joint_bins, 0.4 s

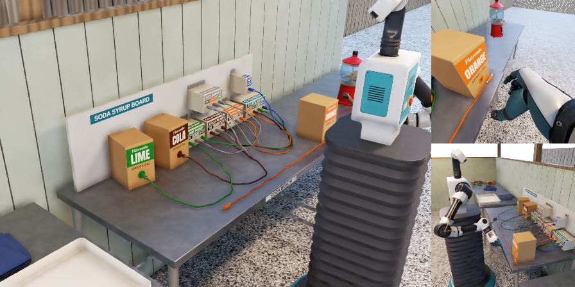R joints -48 28 133 -30 -76 135, 216 -406 121, 53 -5 -85, -9 -100 0, 50, tips 15 2 124, 15 91 125, 6 44 74, -10 41 65, -21 39 60. Torso joints 433. Base. Camera -385 1679 1053, 48 -76 -44, -84 -54 1

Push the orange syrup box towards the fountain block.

129 127 128 128 128 127 134 128 128 128 128 128 128 128 128 128 128 128 128 128 128 128 128 123 117 121
